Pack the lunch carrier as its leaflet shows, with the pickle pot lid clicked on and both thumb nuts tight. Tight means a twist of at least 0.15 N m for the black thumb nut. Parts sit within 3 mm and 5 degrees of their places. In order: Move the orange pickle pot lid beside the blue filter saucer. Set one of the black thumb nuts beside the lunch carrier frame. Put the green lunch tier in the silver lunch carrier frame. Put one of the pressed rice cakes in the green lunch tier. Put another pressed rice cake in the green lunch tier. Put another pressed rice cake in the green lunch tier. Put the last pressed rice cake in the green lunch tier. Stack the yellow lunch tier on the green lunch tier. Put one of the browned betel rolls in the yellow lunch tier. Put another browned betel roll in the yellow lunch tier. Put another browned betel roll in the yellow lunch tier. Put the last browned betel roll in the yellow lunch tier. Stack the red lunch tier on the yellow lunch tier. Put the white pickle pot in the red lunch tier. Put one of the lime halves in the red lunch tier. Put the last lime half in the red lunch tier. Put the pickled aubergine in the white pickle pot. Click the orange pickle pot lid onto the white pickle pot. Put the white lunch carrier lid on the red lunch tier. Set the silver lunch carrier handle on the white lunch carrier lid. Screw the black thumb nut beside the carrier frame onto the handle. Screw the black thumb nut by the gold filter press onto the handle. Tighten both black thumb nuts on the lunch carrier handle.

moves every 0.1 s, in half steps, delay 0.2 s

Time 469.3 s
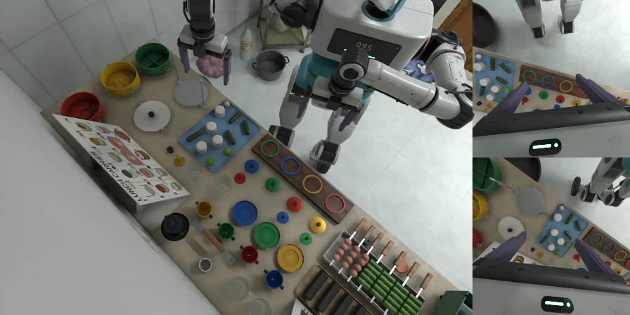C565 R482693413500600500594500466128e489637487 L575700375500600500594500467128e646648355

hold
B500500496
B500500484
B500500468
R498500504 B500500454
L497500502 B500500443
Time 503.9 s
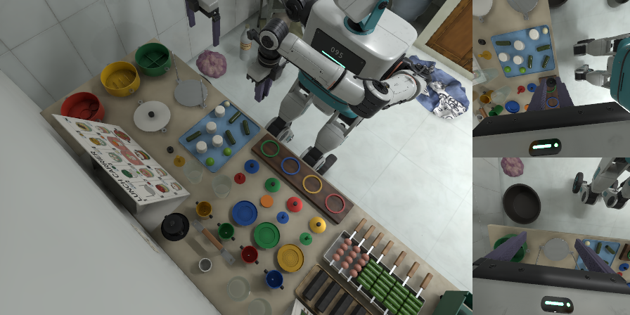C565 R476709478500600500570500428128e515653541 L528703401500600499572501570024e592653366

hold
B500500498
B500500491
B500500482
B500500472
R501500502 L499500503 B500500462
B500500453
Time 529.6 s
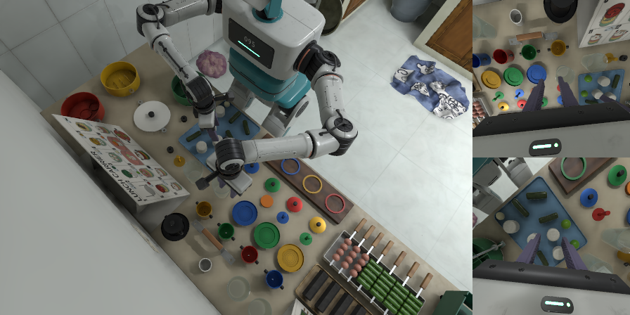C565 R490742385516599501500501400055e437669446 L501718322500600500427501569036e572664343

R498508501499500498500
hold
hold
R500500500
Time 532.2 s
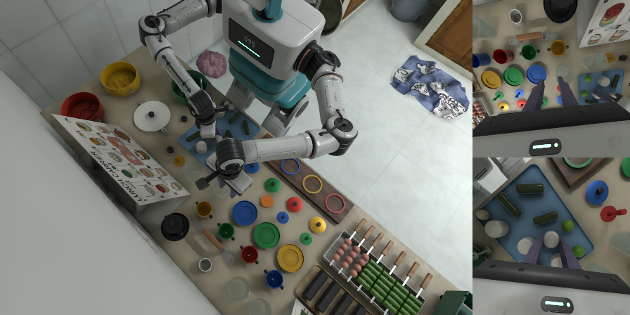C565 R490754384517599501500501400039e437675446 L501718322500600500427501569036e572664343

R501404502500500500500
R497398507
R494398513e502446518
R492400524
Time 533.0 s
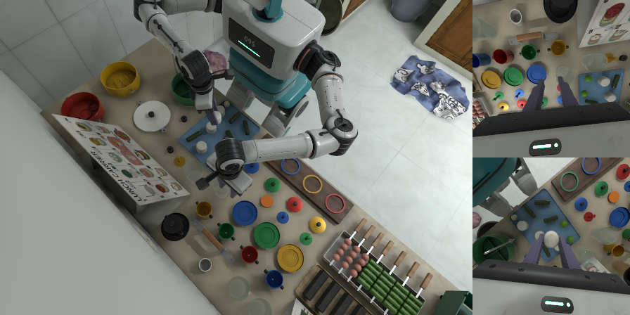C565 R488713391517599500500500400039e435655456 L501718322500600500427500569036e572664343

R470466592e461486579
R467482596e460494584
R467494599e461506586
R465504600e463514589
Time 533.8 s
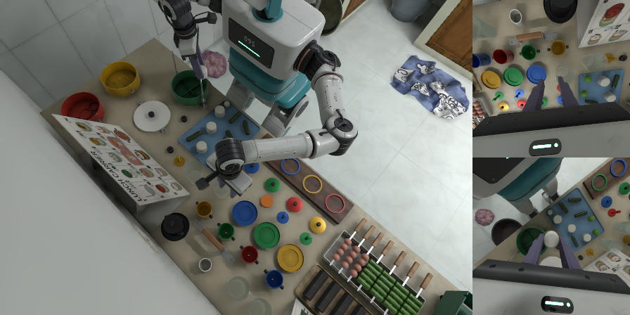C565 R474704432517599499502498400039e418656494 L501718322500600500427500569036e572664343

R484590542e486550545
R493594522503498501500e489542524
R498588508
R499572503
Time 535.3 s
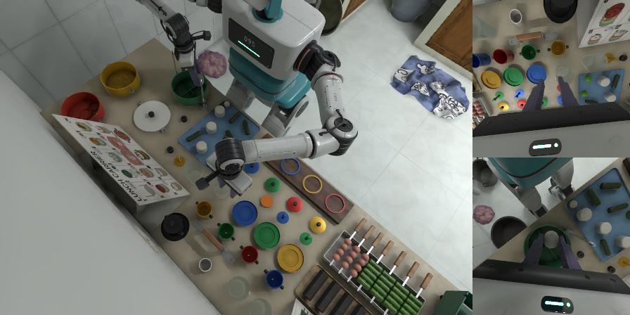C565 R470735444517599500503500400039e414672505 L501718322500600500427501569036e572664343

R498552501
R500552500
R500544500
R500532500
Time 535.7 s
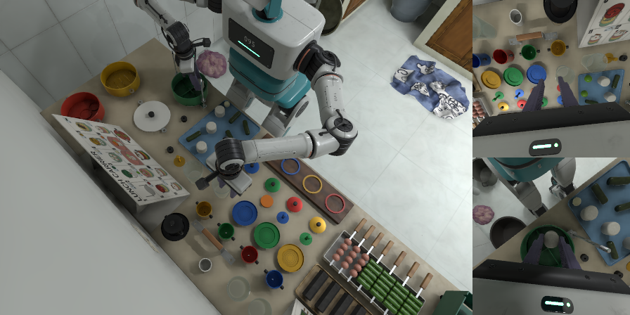C565 R469746445517598501503501400039e413677504 L501718322500600500427501569036e572664343

R500522500
R500516500
R500510500
R500502500500500500508
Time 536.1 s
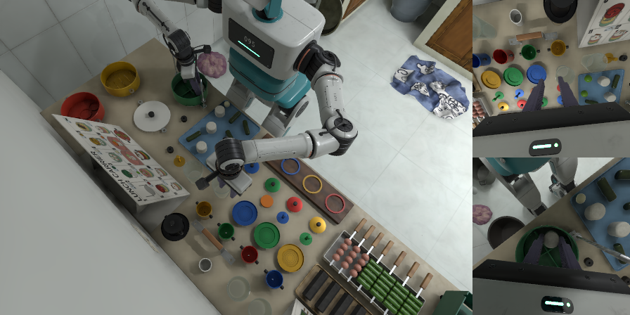C565 R469752445517598501503501400039e413680504 L501718322500600500427501569036e572664343

hold
hold
hold
hold
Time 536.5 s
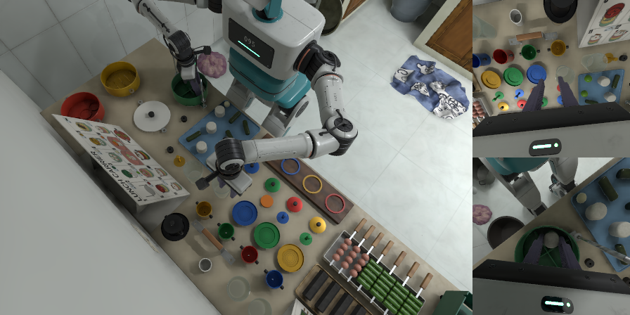C565 R469752445517598501503501400047e413680504 L501718322500600500427501569036e572664343

hold
R500470500
R500438500e504462502
R500414500e505454504
R500398500e507454500
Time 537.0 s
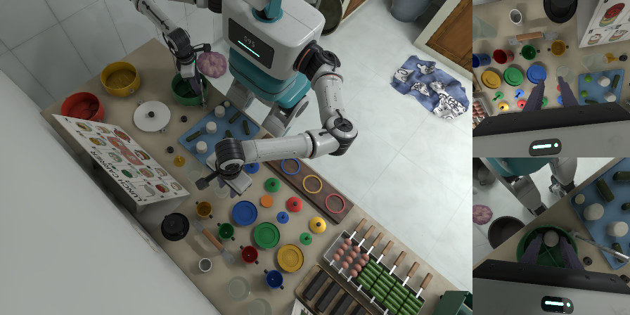C565 R469745445517598501503501400047e413676505 L501718322500600500427501569036e572664343

R502392499500490500500e508452494
R504394495501480502508
R515398483501474502500
R528410470502472499500
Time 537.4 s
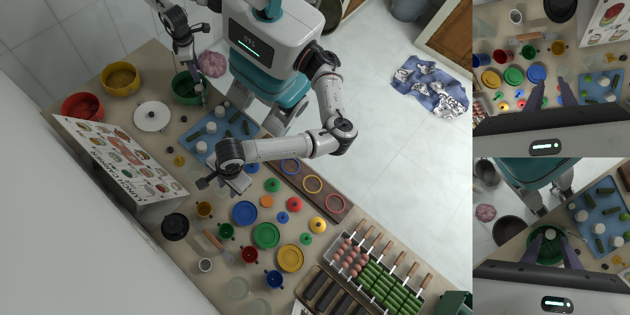C565 R469722444516599502510500400047e415666503 L501718322500600500427501569036e572664343

R547448448502470499500
R563488428500470500500
R566522423500470500500
R563546428500470500500e533506394
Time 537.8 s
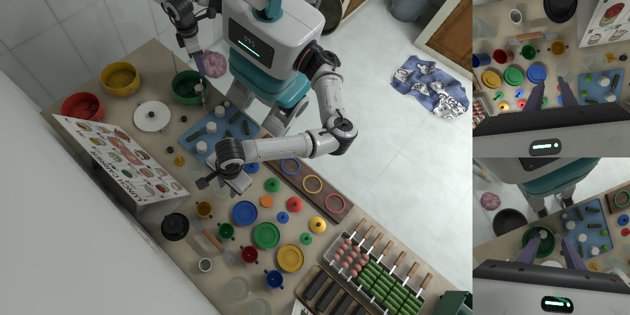C565 R479710433515599506531501405055e419658484 L501718322500600499427501569036e572664343

R549572444499470498500e525524419
R535592458498470497500e515542440
R521600474498472497500
R513598487499474498500
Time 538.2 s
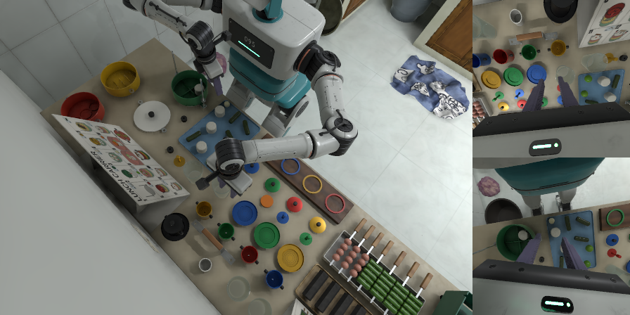C565 R490724421514599510552501415055e425662465 L501718322500600500427501569036e572664343

R506582494497482499500
R502558499497490499500
R500530500
hold
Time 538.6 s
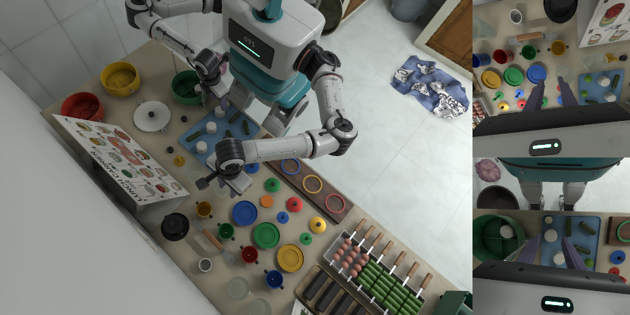C565 R492742419513598511564500423055e426672460 L501718322500600500427501569036e572664343

R500500500500500500500
hold
R500500500
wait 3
R500518500
R499536503
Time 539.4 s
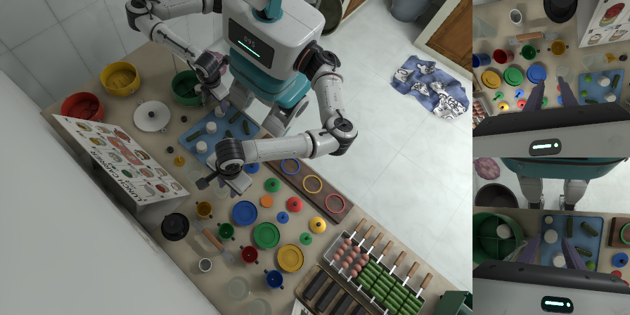C565 R492743419513598511564500423055e425673460 L501718322500600500427501569036e572664343

R499542503
R500540500
R502532499
R500522500
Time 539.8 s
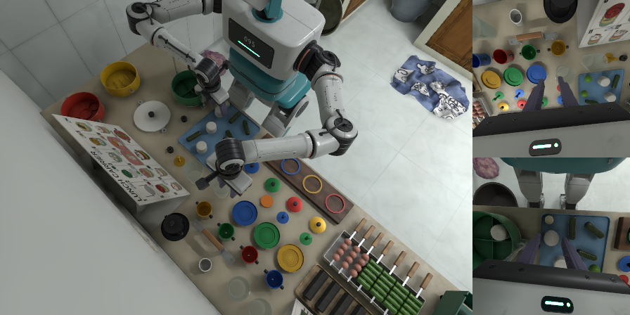C565 R492751419513598511564500423055e425678459 L501718322500600500427501569036e572664343

hold
R500502500
hold
R500500500500500500493
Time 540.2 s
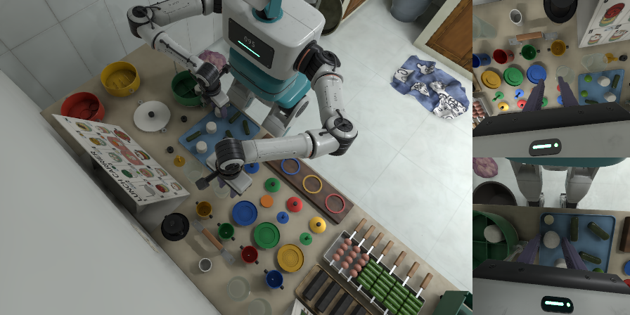C565 R492754419513598511564500423055e425679459 L501718322500600500427501569036e572664343

hold
hold
R500500500500500500493
hold
R500500500500500500497
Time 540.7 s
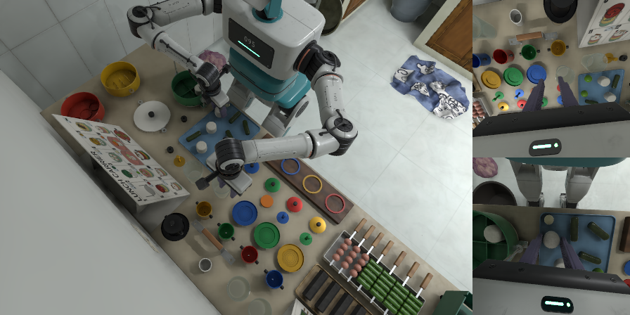C565 R492754419513598511564500423041e425679459 L501718322500600500427501569036e572664343

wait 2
R499470498
R499438498
R500414500500494500500e505450504
R499402503500488500500e508442504
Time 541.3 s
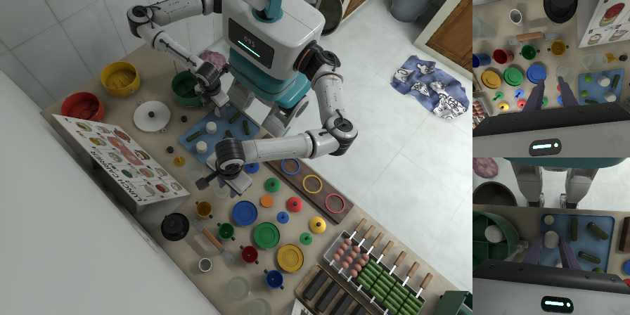C565 R491749419513598511564500423039e425676460 L501718322500600500427501569036e572664343

R496394505498480501500
R491394508498472501500
R487398516501470502500
R479402526501470502500
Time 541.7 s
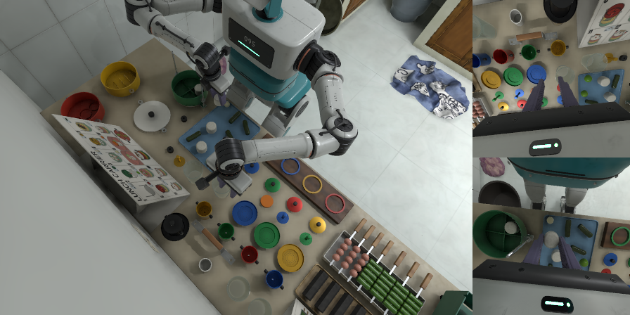C565 R491727420511599511573499432039e427664462 L501718322500600500427501569036e572664343

R461418542500468500500e490468540
R448438559500468500500e480464568
R437468572501470502500e473478583
R432498578503470501500e471494594
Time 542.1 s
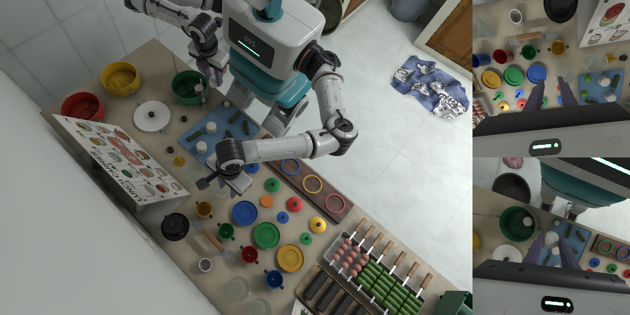C565 R484708427508599513587499451039e425656471 L501718322500600500427500569036e572664343

R432522578503470501500e469514595
R434538575503470501500e472526592
R442558565503470501500e478532584
R454576554503470501500e484542566
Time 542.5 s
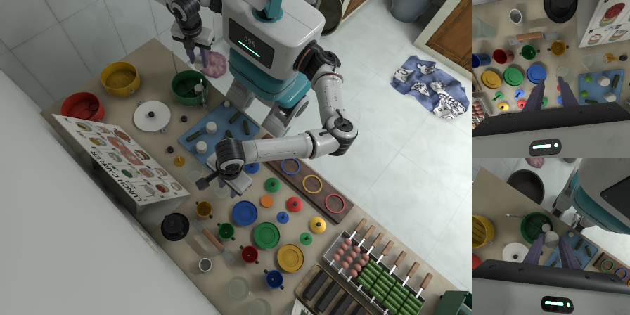C565 R470708444504599515596500473039e418658492 L501718322500600500427500569036e572664343

R469590537503470501500e485550539
R480592520503472501500
R489576509503480501500
R498552504501490502500
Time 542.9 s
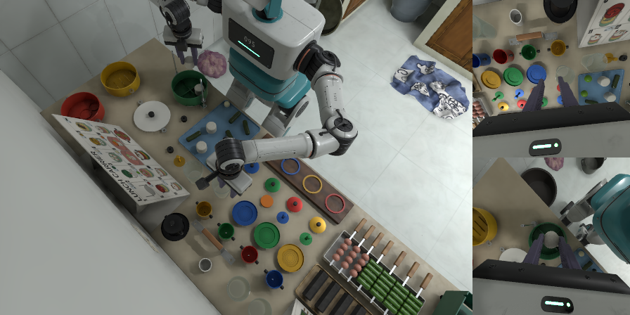C565 R461726454501599517600500495039e414668503 L501718322500600500427500569036e572664343

R500526500
hold
R502500499
hold
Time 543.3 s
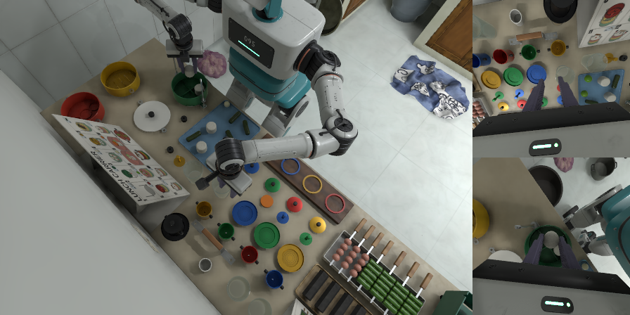C565 R460735455499598518600500503039e414672502 L501718322500600500427501569036e572664343

hold
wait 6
R500520500
R500540500
R500552500
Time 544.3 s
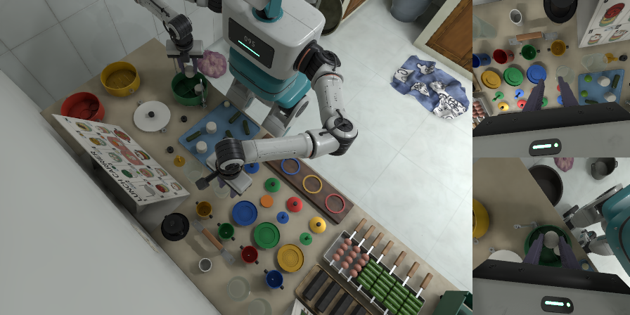C565 R460736455499598518600501502039e414673502 L501718322500600500427501569036e572664343

R500552500
R501544502
R501532502
R500522500
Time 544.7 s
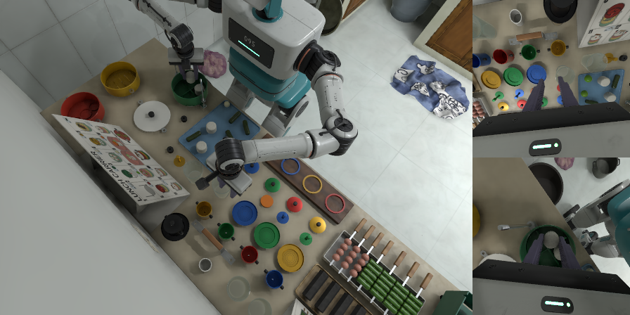C565 R460747455499598518600500502039e413679501 L501718322500600500427501569036e572664343

R500516500
hold
R500502500499500498508
hold
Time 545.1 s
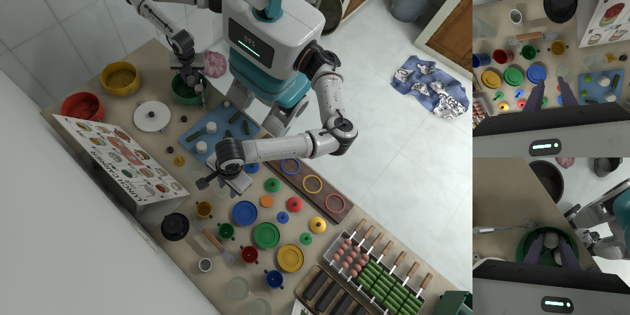C565 R460752455499598518600500502039e413681501 L501718322500600500427501569036e572664343

hold
hold
hold
hold
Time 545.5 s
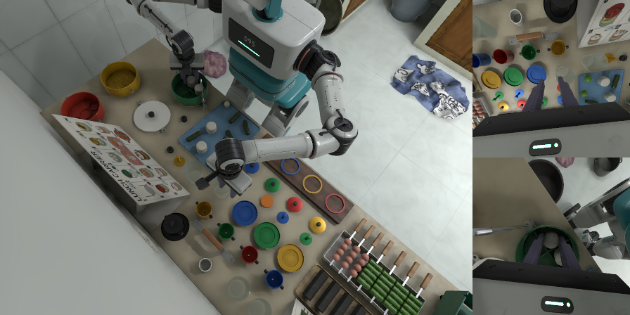C565 R460752455500598517600500502047e413681502 L501718322500600500427501569036e572664343

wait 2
R500474500
R500444500e504466499
R501418497498500501500e505452504
R501406494496500501508
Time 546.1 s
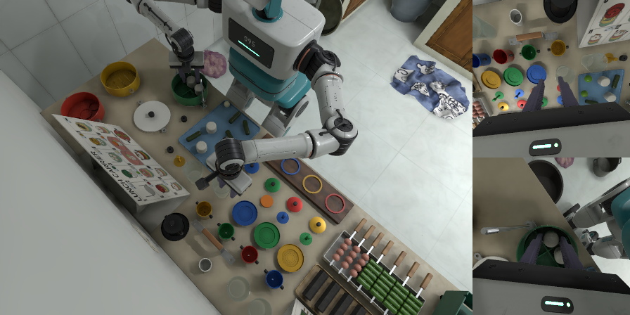C565 R460746455500599517600500502047e413677502 L501718322500600500427501569036e572664343

R506402487493500500500
R511402476493500500500
R517410457490502499500
R525422440490502499500
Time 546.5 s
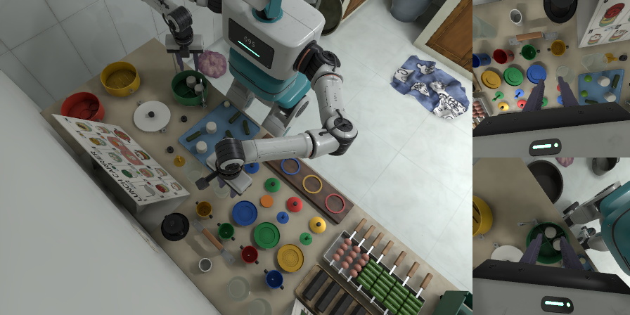C565 R461724452499599512600501502054e415667502 L501718322500600500427501569036e571664343

R531440424490500499500e518454433
R537460414490500499500e523460425
R537478411490502499500
R537492411490500499500
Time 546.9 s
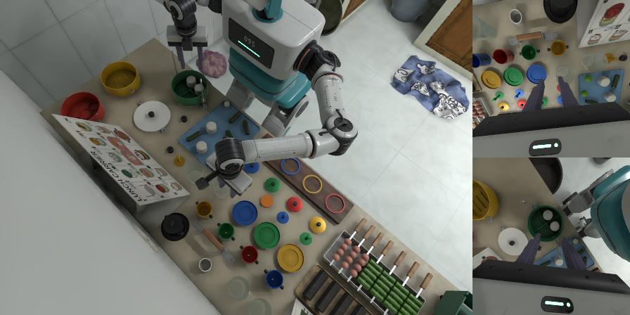C565 R468711436499600504600501502055e419657488 L501718322500600500427501569036e572664343

R538508408488500500500
R539522407487502499500
R538540413487500499500
R534558420487500499500e521516445
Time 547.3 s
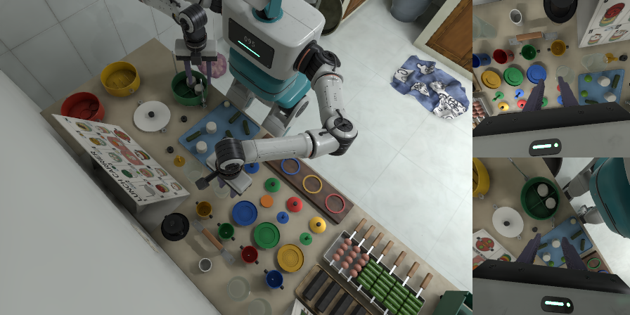C565 R477711416500600497600500501055e425656471 L501718322500600500427501569036e572664343

R525576436487502499500
R519588452487500499500
R512594471487500499500
R505592482488500500500
